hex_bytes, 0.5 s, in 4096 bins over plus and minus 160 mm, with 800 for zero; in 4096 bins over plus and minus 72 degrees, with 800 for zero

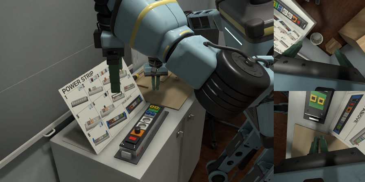R 76 642 1117, 0 100 0, -100 0 -6, 8. L -56 294 574, 0 100 0, 1 0 -100, 110. Base. Camera 753, -1 51 86, 100 2 0

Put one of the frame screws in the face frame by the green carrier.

AEC91A91A8017FD7C2FFF800800800800800800000800800800
